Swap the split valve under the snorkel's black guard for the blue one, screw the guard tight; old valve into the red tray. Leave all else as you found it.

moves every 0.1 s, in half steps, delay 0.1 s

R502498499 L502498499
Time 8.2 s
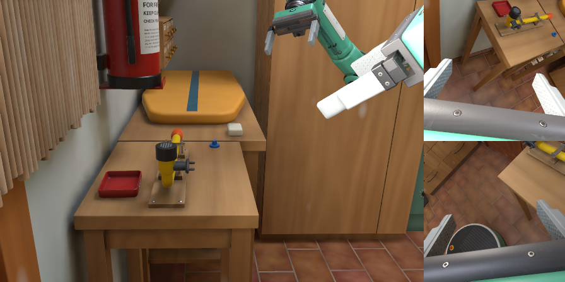C519 R551521514474563427418525551110e629550580 L540518370444561556555476580110e623548294

B504496500
B512488500
B523477500
L494502506 B532468500
R495504507 B537463500
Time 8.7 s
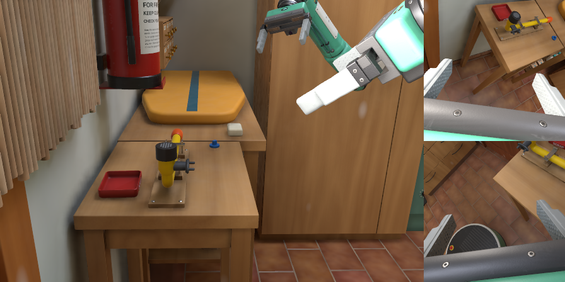C519 R541521520474564427418525551110e618550588 L530518376444561556555476580110e612548302

B536464500
B530469500
B521479500
B509491500
hold
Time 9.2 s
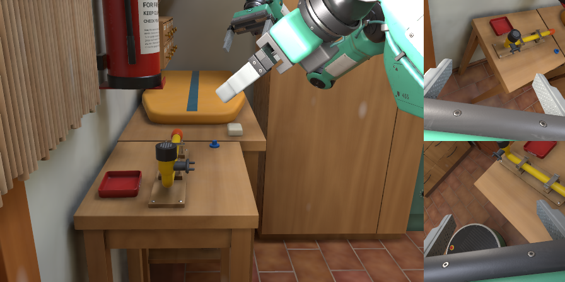C519 R523522532475563427418525551110e602551598 L512518388444561556555477580110e596548312

hold
hold
hold
hold
hold
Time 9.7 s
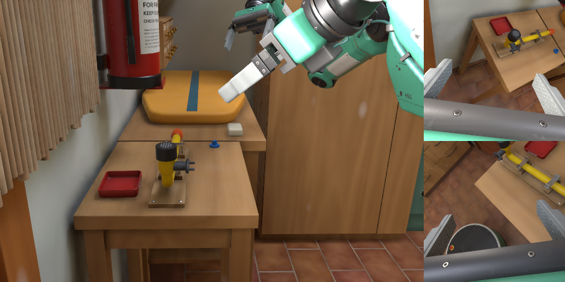C519 R524522532474563427418525551110e602550598 L513518387444561556555476580110e596548312

hold
hold
hold
L493508513487510505460
L487518530472522511460
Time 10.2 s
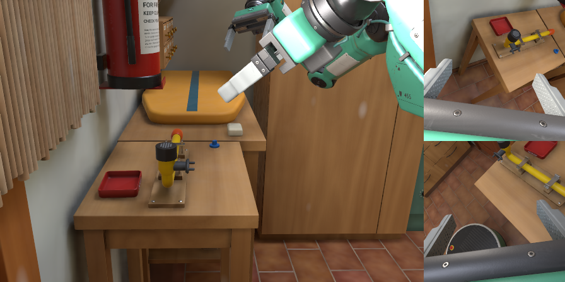C519 R525521531474563427418525551110e602550598 L513519388445562555557480580104e595547312

L476532555453542518464
L463546574437560522500
L459552585429574524500
L460552587429580522500
L459552585435584519500
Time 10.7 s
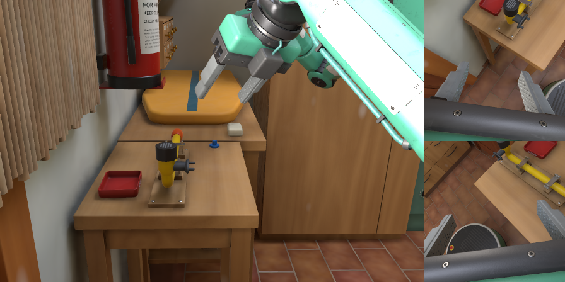C519 R524522532474564427418525551110e602550598 L502532408460582541590529531068e573538325

L460552584439588514500
L460550584441592510500e419456592
L460550584446596505500e425456602
L460550584452598500500e433456609
L459548583459600496500
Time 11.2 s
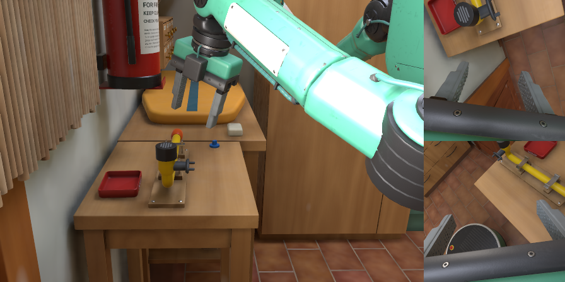C519 R524521532474563427418525551110e602550598 L490546431482596519572526436068e552525351

L460546580463600491500
L463542576468594488500
L473532559480572488500
L484520537489546493500
L494508515495524496500
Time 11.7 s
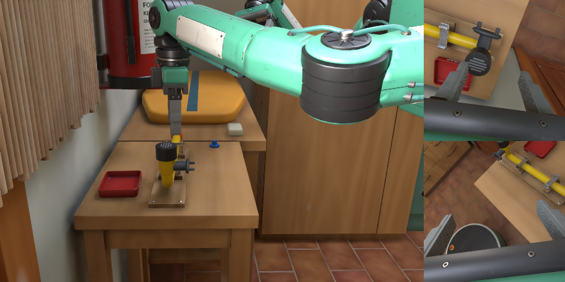C519 R524522532474563427418525551110e602550598 L481557449500600500509500400068e543515380

hold
hold
L502498499
L500500500
L498508504
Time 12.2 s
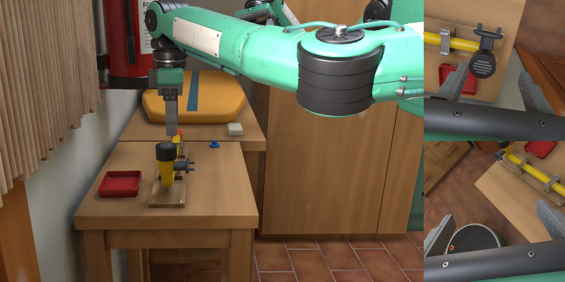C519 R525521532474563427418525551110e602550598 L481557450500600500505500400068e543515381

L492518509
L486534515
L483546519
L487550514
L496546505
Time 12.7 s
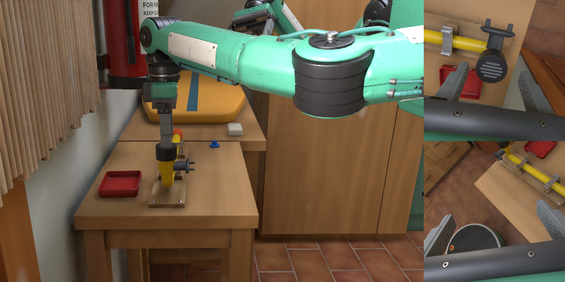C519 R524522532474563427418525551110e602550598 L477567454501600500505500400068e543518389

L502536499
L503526498
L502514499
hold
hold
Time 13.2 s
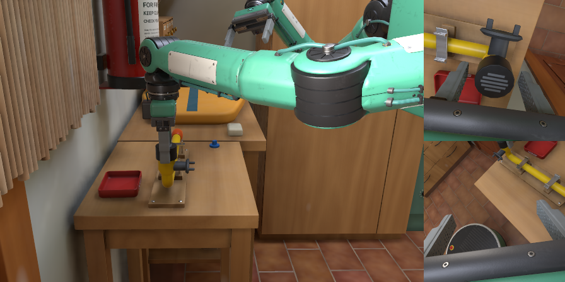C519 R525521532474563427418525551110e602550598 L476574454500600500505500400068e543521389

L503496498
L503496498500500500460
L503498498500500500460
L503498498501500502460
L503498498501500502460
L503498498500496500490
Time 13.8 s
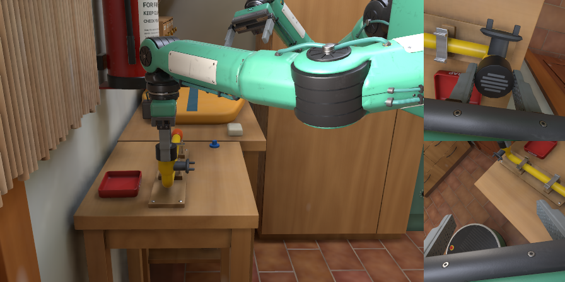C519 R524521532474563427418525551110e602550598 L476574454500600500506500400046e543521389

L503498498500480500490e502510508
L503498498500458500490
L503496498500428500500
L503496498500404500500
L503496498500396500500
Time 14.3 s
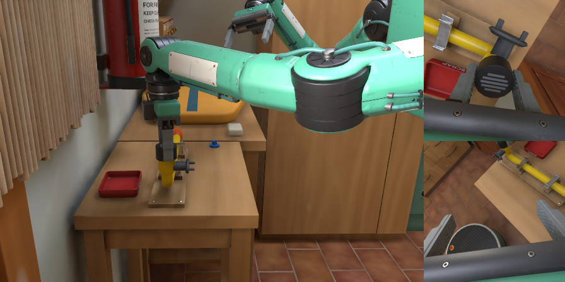C519 R524521532474563427418525551110e602550598 L476574454500600500545500411046e544523389

L503496498500394500500
L503496498500394500500e502512512
L502494499500394500500
L502494499500394500500
L502494499500394500500
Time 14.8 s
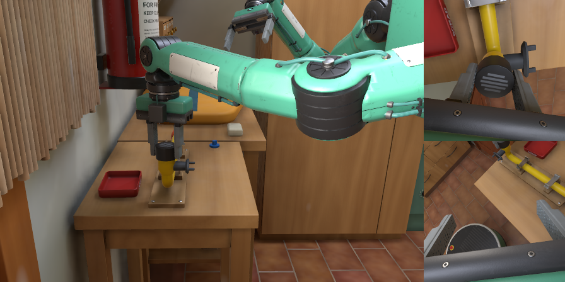C519 R525521532474563427418525551110e602550598 L476574454500600500599500489046e544526390

L502494499500394500500e505514513
L502494499500394500500
L502494499500394500500
L502492499500394500500
L502492499500392500500
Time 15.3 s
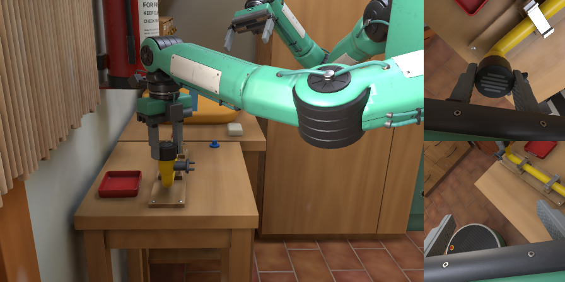C519 R525521532474563427418525551110e602550598 L477574454500600500563500578046e545530392

L502492499500394500500e504510516
L502492499500394500500e505512518
L502492499500394500500e504508516
L502492499500394500500e499494507
L502490499500394500500
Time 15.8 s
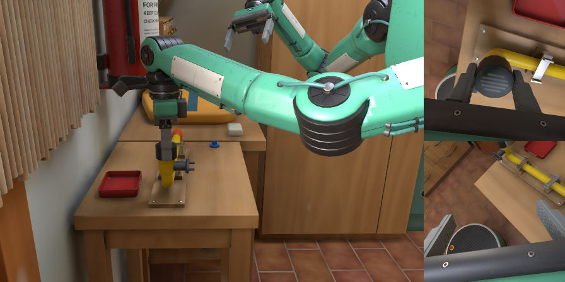C519 R524521532474563427418525551110e602550598 L477574454500600500467500595046e546533394

L502490499500394500500e499494507
L502490499500394500500e499490503
L502490499500394500500
L502490499500396500500e500492504
L502490499501408502500e497490502
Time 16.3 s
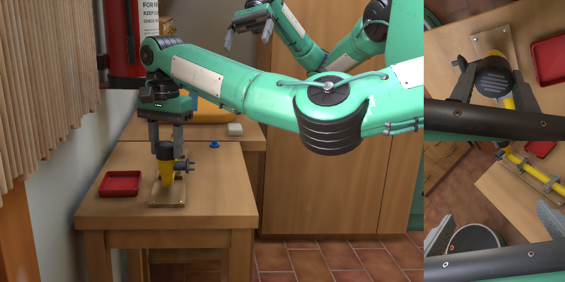C519 R524521532474563427418525551110e602550598 L477573454500600500403500523046e546533394

L502490499500424500500e499494507
L502490499500456500500
hold
L503490498501498502500
hold
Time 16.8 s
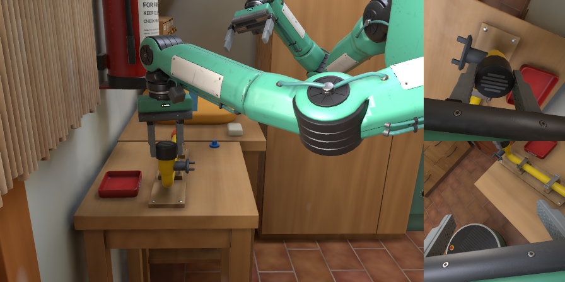C519 R524521532474563427418525551110e602550598 L476573454500600500402500478046e546533394

hold
L502490499500500500516
hold
L503494498
hold
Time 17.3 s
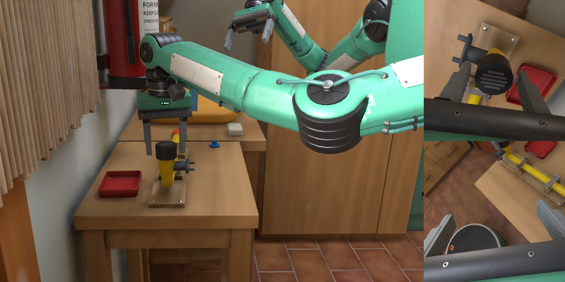C519 R525521532474563427418525551110e602550598 L476572454500600500403500478062e546532394

L502500496500504500500
L503500498500526500500
L503498498501554502500
L503498498501578502500
L501498497500594500500
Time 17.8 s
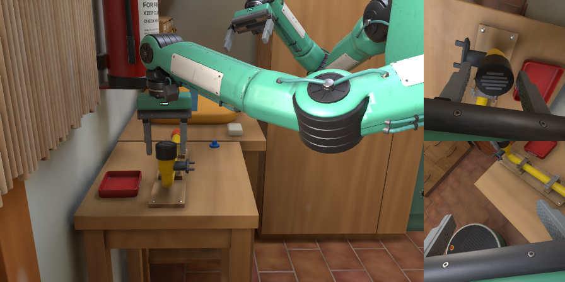C519 R525522532474563427418525551110e602550598 L477572454500600500400500506062e546531392

L502498499500602500500
L504498500500604500500
L503498498500604500500
L502498499500604500500e499490503
L503498498500604500500
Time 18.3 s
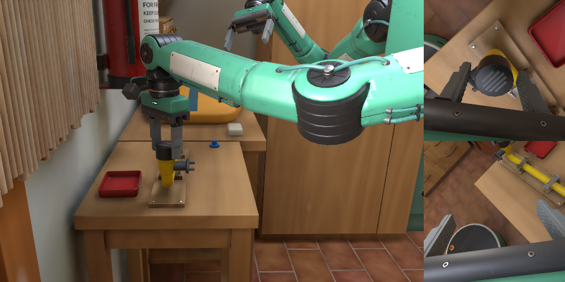C519 R525521532474563427418525551110e602550598 L476573454500600500448500585062e545527391

L503498498500604500500
L501498497500604500500
L502498499503604501500
L503498498502604499500
L503498498500604500500
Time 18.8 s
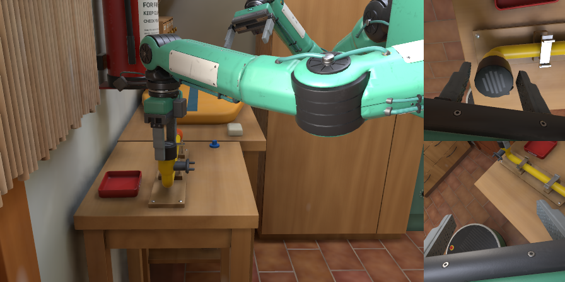C519 R525522532474563427418525551110e602550598 L476573454500600500543500591062e544524390

L502498499501604502500e499494503
L503498498501604502500
L503500498500604500500
L503498498500604500500
L503498501500604500500
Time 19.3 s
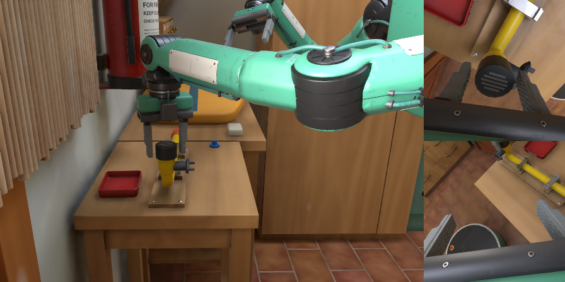C519 R525521532474563427418525551110e602550598 L476573454500600500599500515062e543521389

L502498499500600500500
L503498498500586500500
L502498496500566500500
L503498498500538500500
hold
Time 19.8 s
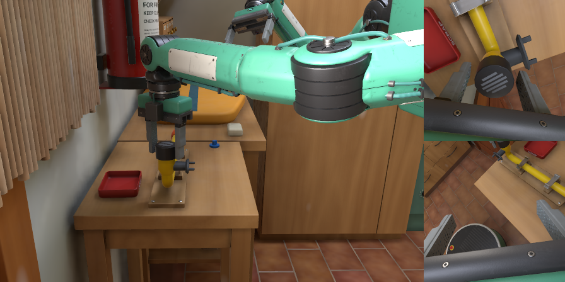C519 R525521532474563427418525551110e602550598 L476573454500600500581500441062e543519388

hold
hold
hold
hold
L505496497e502508503
hold
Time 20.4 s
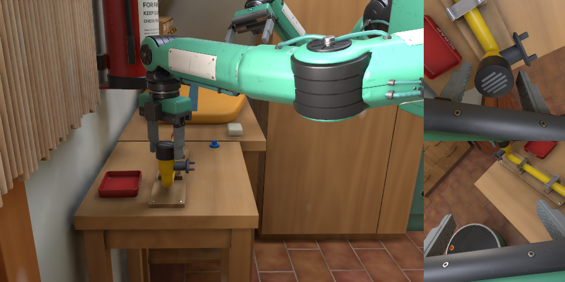C519 R525521532474563427418525551110e602550598 L477573454500600500579500439062e543520388

hold
hold
L501496497500500500460
L502496499500500500460
L502496499500500500460
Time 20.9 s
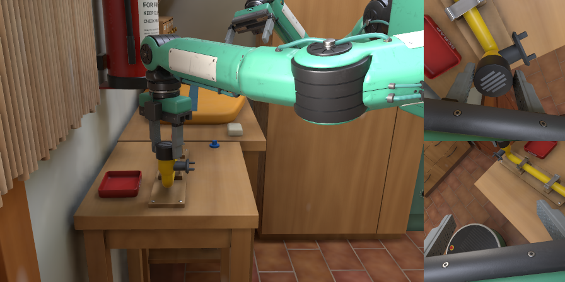C519 R524522532474563427418525551110e602550598 L476573454500600500579500439046e543520388

L505498497500500500490
L505496497500484500490
L505496497500456500490
L505496497500428500500
L505496497500410500500
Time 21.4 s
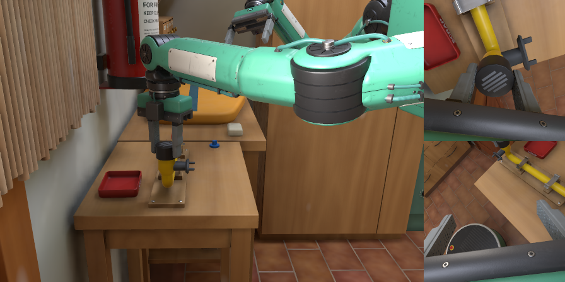C519 R524522532474563427418525551110e602550598 L476573454500600500594500466046e543520388

L503494498500400500500
L503494498500398500500
L503494498500398500500
L503494498500398500500e505514509
L503494498500398500500
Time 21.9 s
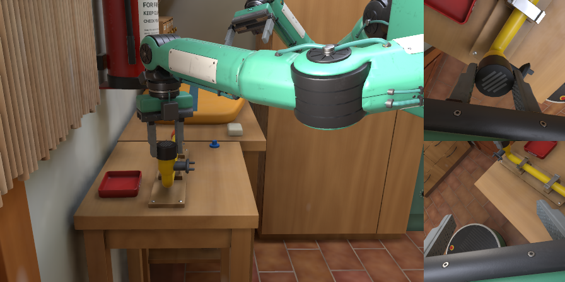C519 R524522532474563427418525551110e602550598 L477573454500600500582500557046e544523389

L503492498500398500500
L503492498500398500500
L503492498500398500500
L503492498500398500500
L503490498500398500500
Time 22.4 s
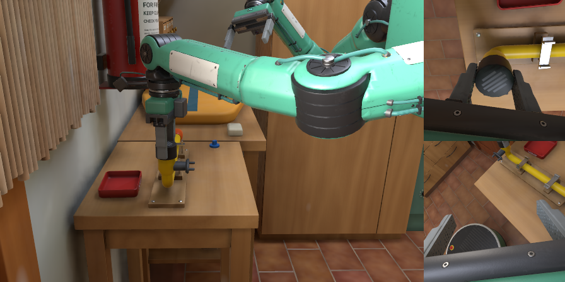C519 R524522532474563427418525551110e602550598 L477573454500600500501500600046e544525390

L503490498500398500500e503512514
L502490496500398500500
L502490496500400500500
L502490496500400500500
L502488496500398500500
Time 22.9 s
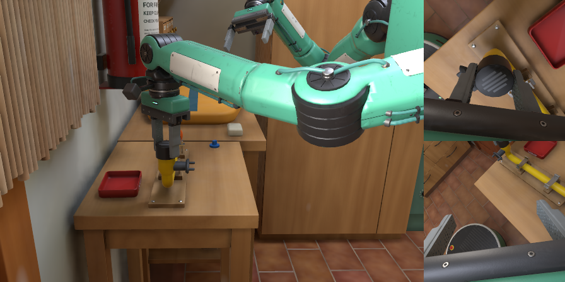C519 R524522532474563427418525551110e602550598 L477572454500600500419500558046e545529391

L502488496500398500500
L502488496500404500500
L502488496500418500500e504510516
L504488495500442500500
L505488497500474500500
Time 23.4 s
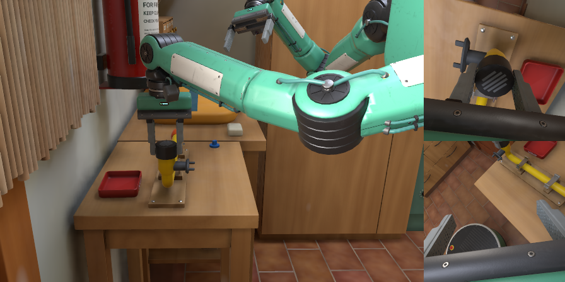C519 R524522532474563427418525551110e602550598 L476572454500600500402500482046e546533393

L505488497500494500500
hold
hold
L504488495500500500516
hold
hold
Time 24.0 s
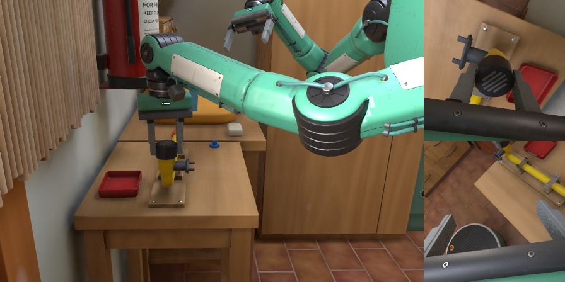C519 R524521532474563427418525551110e602550598 L476572454500600500402500479058e546532393

hold
L501502502500516500500
L503500501500540500500
L503498498500566500500
L502498496500588500500
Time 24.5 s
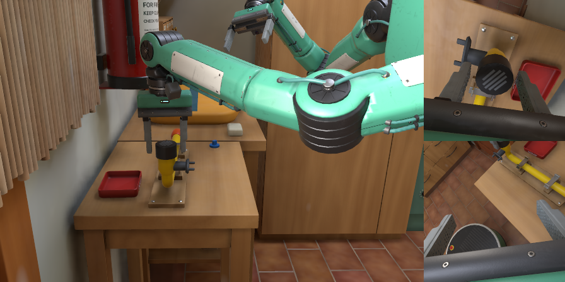C519 R524522532474563427418525551110e602550598 L477571454500600500400500499062e546531392

L503498498500600500500
L503500498500604500500
L502500499500606500500
L502498499500604500500
L503498498501604502500
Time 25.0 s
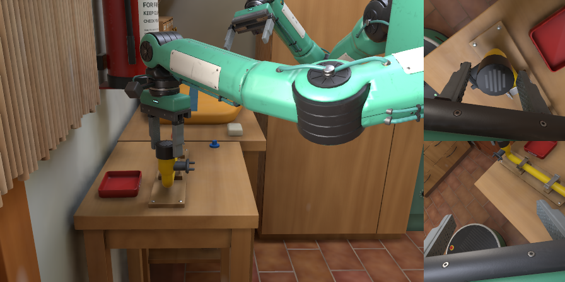C519 R525522532474563427418525551110e602550598 L477572454500600500442501581062e544526391

L503498498501604502500e497494502
L503498498500604500500
L502500499500604500500
L502498499500604500500
L503498498500604500500
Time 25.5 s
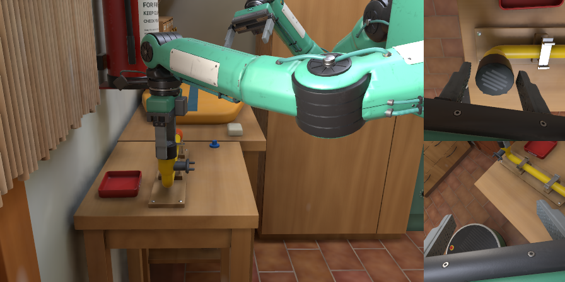C519 R525522532474563427418525551110e602550598 L477572454500600500535500594062e544524389

L503498498500604500500
L503498498500604500500
L502498499502604499500
L503500498502606499500e501498502
L503498498500606500500
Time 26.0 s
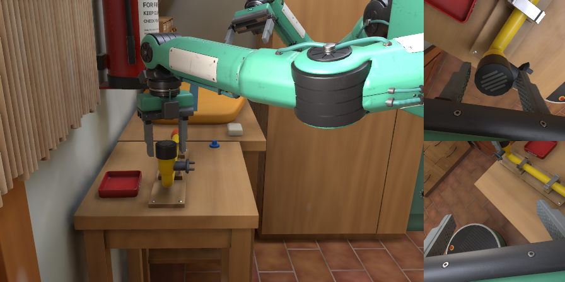C519 R525522532474563427418525551110e602550598 L477572454500600500598500522062e543521388

L503498498500604500500
L502498499501594502500
L502500499501578502500
L503498498500552500500
L502498496500522500500
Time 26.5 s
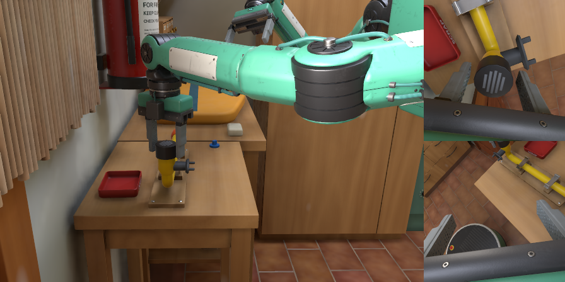C519 R525521532474563427418525551110e602550598 L477572454500600500581500441062e543519388

L502498499500506500500
hold
hold
L503498498500498500460
L503496498500498500460
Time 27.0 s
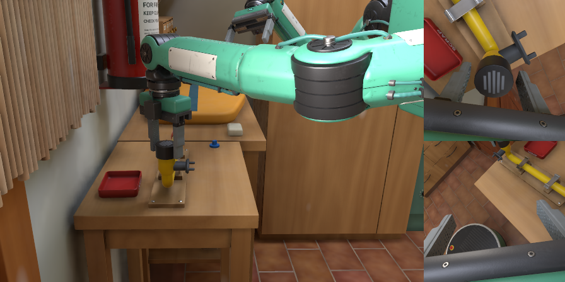C519 R525521532474563427418525551110e602550598 L477572454500600500577500437061e543519388

L503496498500500500460
L503496498500500500490
L503496498500484500490
L503496498500456500490
L503496498500428500500
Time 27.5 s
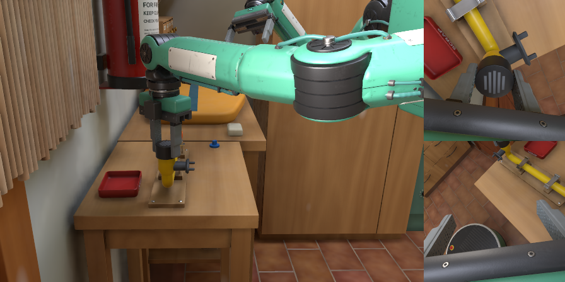C519 R525521532474563427418525551110e602550598 L476572454500600500583500444046e543519388

L503494498500410500500e503514510
L503494498500402500500
L503494498500398500500
L503494498500396500500
L503492498500398500500
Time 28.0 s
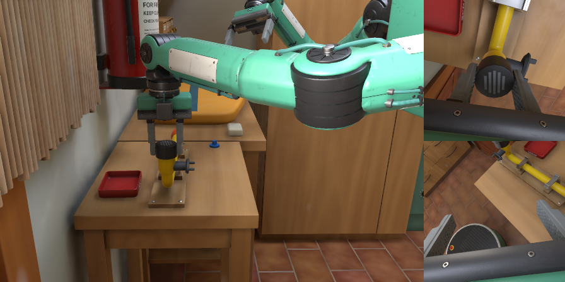C519 R524521532474563427418525551110e602550598 L476572454500600500596500529046e543522389

L503492498500398500500
L503492498500398500500
L503492498500398500500
L503492498500398500500
L503490498500398500500e504512511
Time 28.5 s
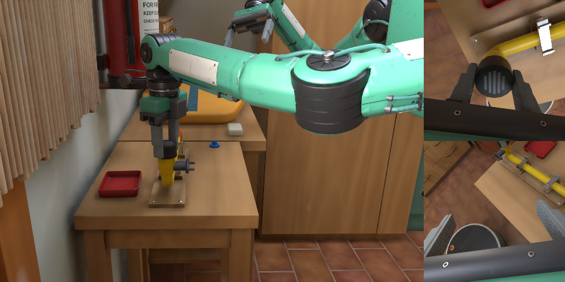C519 R524522532474563427418525551110e602550598 L476572454500600500531500595046e544524389

L503490498500396500500
L503490498500396500500
L503490498500398500500
L503488498500398500500
L503488498500398500500
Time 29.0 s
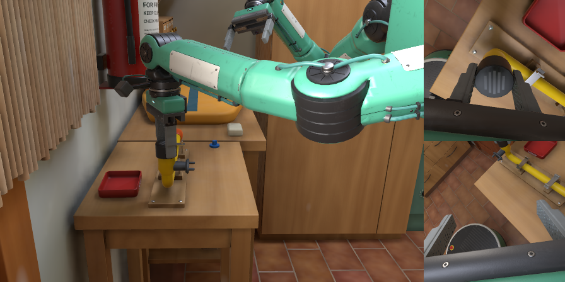C519 R524522532474563427418525551110e602550598 L476572454500600500439500579046e545528391

L503488498500398500500
L503488498500398500500e504512516
L503488498500404500500
L503486498500418500500
L503492498500442500500
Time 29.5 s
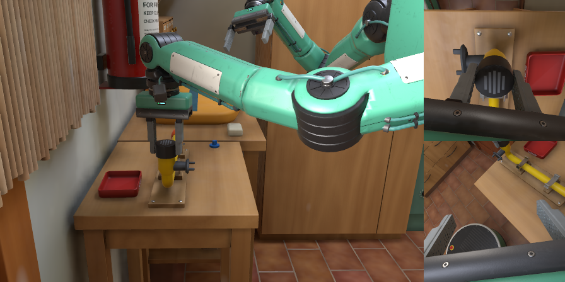C519 R525521532474563427418525551110e602550598 L476571454500600500400500498046e545531393

L503502498500474500500
L502502499500494500500
hold
L503498498
Re493506495
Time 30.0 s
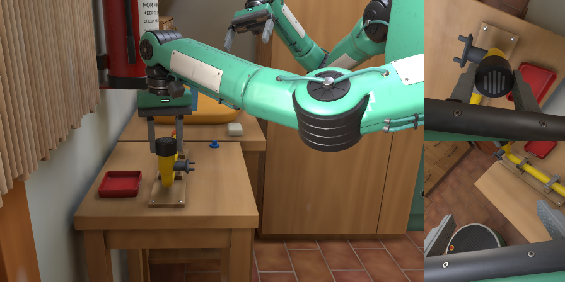C519 R524522532474563427418525551110e602550598 L476571454500600500402500480046e546531393

Re481522483
Re472532475
Re467536470
Re466536469
R502496496500500500460e465534467
